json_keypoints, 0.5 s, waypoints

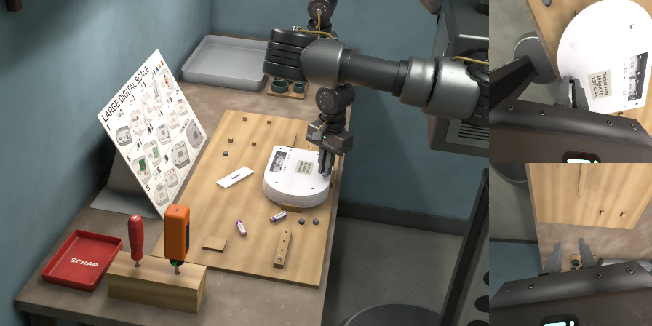R 443 -291 200, 4 -13 -99, 94 33 0, 30. L 355 61 84, 0 0 -100, 86 -51 0, 8. Base. Camera 311 1420 936, 16 -83 -53, -98 -21 5
{"right": {"points": [438.4, -275.0, 318.5, 419.7, -299.1, 199.8, 467.0, -282.7, 199.6]}, "left": {"points": [354.9, 60.8, 203.8, 366.9, 53.7, 83.8, 342.9, 67.9, 83.8]}, "base": [0.0, 0.0, 0.000]}

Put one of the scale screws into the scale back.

{"right": {"points": [438.4, -274.9, 318.6, 419.7, -299.0, 199.9, 467.0, -282.6, 199.6]}, "left": {"points": [354.6, 61.1, 190.7, 363.3, 55.9, 70.8, 346.1, 66.1, 70.7]}, "base": [-0.1, 0.0, 0.000]}
